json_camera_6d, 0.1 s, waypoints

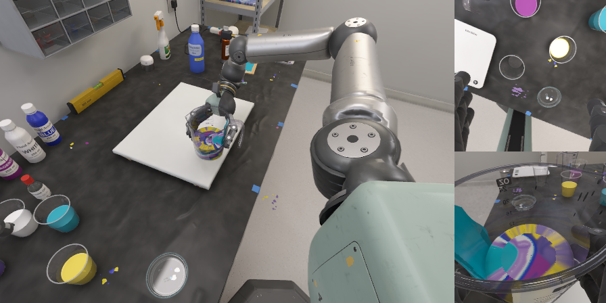R -53 -40 653, -31 91 -26, -95 -27 17, 90, tips 0 -56 145, 23 53 146, 0 51 146, -23 50 146. L -298 157 244, -5 65 76, 2 -76 65, 126, tips 0 76 145, 23 -74 147, 0 -74 147, -23 -74 147. Camera 627, 5 -65 -76
{"right": {"position": [-0.053, -0.040, 0.653], "rotation": [-0.081, -0.297, -0.951, -0.947, -0.274, 0.166], "gripper": 0.090, "thumb": [0.000, -0.056, 0.145], "index": [0.023, 0.053, 0.146], "middle": [0.000, 0.051, 0.146], "ring": [-0.023, 0.050, 0.146]}, "left": {"position": [-0.298, 0.157, 0.244], "rotation": [-0.999, -0.045, -0.025, 0.017, -0.757, 0.653], "gripper": 0.126, "thumb": [0.000, 0.076, 0.145], "index": [0.023, -0.074, 0.147], "middle": [0.000, -0.074, 0.147], "ring": [-0.023, -0.074, 0.147]}}

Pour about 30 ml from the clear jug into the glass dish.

{"right": {"position": [-0.048, 0.033, 0.601], "rotation": [-0.054, -0.278, -0.959, -0.993, -0.088, 0.082], "gripper": 0.075, "thumb": [0.000, -0.047, 0.145], "index": [0.023, 0.050, 0.147], "middle": [0.000, 0.045, 0.146], "ring": [-0.023, 0.044, 0.146]}, "left": {"position": [-0.298, 0.157, 0.244], "rotation": [-0.999, -0.045, -0.026, 0.017, -0.758, 0.652], "gripper": 0.126, "thumb": [0.000, 0.076, 0.145], "index": [0.023, -0.074, 0.147], "middle": [0.000, -0.074, 0.147], "ring": [-0.023, -0.074, 0.147]}}
